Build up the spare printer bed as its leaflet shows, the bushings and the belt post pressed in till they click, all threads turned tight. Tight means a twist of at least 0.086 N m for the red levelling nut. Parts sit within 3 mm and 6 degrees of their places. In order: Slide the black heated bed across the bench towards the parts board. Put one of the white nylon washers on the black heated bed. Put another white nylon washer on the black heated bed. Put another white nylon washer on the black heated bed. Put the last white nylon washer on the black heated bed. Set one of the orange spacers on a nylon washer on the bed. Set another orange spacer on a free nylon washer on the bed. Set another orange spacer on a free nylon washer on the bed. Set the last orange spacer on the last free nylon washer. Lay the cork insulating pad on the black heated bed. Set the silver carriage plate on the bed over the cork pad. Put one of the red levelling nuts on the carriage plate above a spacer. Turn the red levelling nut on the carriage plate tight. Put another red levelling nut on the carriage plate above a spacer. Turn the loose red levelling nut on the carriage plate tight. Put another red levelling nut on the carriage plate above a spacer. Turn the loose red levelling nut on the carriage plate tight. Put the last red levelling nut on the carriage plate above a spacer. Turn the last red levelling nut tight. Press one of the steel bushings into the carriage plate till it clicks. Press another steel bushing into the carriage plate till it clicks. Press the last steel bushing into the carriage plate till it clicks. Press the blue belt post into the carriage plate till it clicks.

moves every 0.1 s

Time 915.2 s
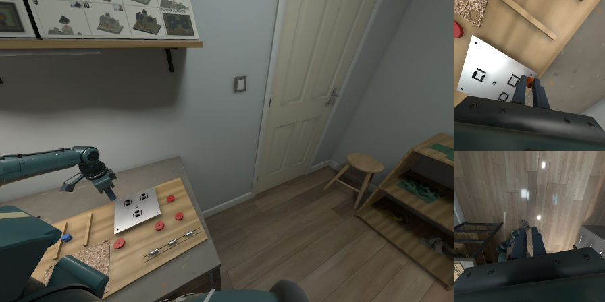C535 R632578249500600500566500425012e625544176 L379628347500600500425500566014e376542278

L457500468500509500500
L456500467499509500500e492501470
L457500467499509501500e494502471
L458501467500509500500e495503472
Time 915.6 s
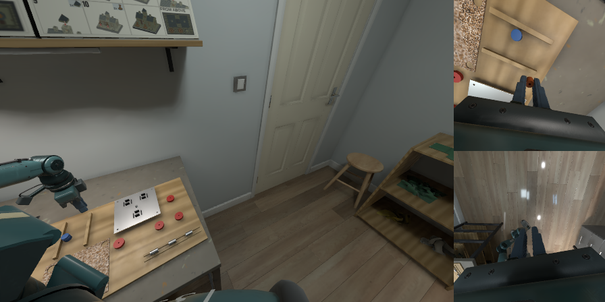C535 R632578249500600500566500425012e626543177 L360628333500600500434500575014e372542266

L458502466500509500500
L458503466500509500500
L457503465500509501500
L458504466500509501500
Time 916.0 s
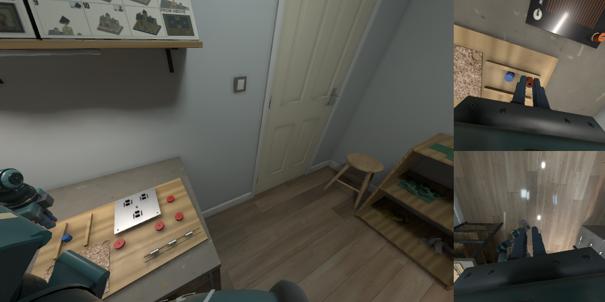C535 R632578249500600500566500425012e625544176 L342630319500600500444500583014e371543256

L459505465500509500500
L462505468500509500500
L465506470500508500500
L474505478500506500500
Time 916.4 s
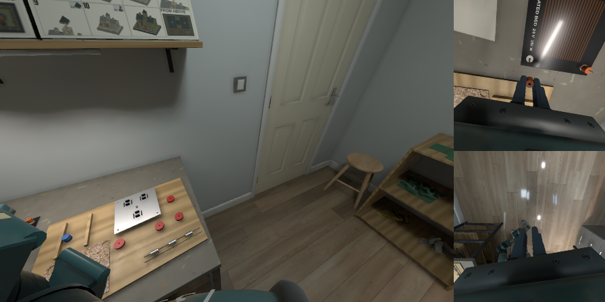C535 R632578249500600500566500425012e625544176 L326632304500600500455500590014e371545253

L483503486500504501500
L492501493
hold
hold
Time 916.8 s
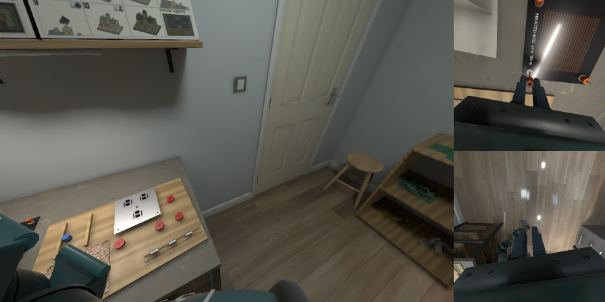C535 R632578249500600500566500425012e625544176 L322633300499600500459499591014e371546253

hold
hold
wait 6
L500506501
L500510501
